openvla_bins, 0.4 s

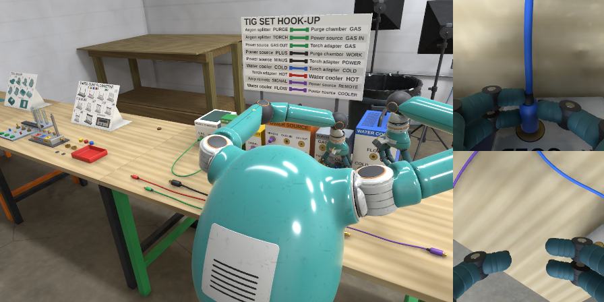R 568 57 1089, 19 86 48, -26 -42 87, 31, tips 0 -25 130, 12 23 130, -12 24 130. L 468 79 1378, 15 83 54, -81 -21 55, 8, tips 0 14 128, 12 -10 130, -12 -12 130. Base. Camera 762, -7 -89 -44

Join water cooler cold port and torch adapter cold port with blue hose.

128 128 128 128 128 128 64 128 128 128 128 128 128 128 128 128 130 126 131 128 128 128 0 128 128 128 128 128 128 128 128 128 128 128 128
